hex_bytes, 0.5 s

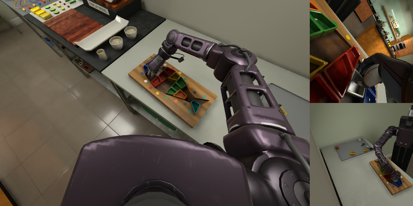R -9 469 391, -21 97 15, -71 -5 -70, 15, tips 13 25 105, 21 53 106, 5 53 105, -9 35 50, -19 34 45. Base. Camera 503, 0 91 41, 100 0 0

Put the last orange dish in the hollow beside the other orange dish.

790817650800800800D098018207FF8008008008008008008027F08328097FF828800800800
